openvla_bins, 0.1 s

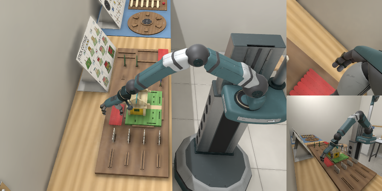R -168 96 1471, -2 65 76, -100 -6 3, 76, tips 15 1 124, 21 92 125, 4 92 125. Base. Camera 1258, 1 -65 -76

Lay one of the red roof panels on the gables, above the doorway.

131 127 129 128 128 128 201 128 128 128 128 128 128 128 128 128 128 128 128
